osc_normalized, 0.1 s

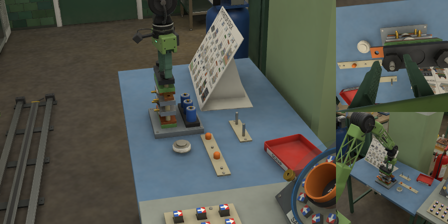R 771 -31 208, 0 0 -100, -17 99 0, 46. Base. Camera 592 -1401 793, 11 88 -46, 99 -15 -5

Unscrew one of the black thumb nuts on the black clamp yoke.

[0.002, 0.001, -0.005, 0.000, 0.000, 0.000, 0.12, 0.000, 0.000, 0.000]
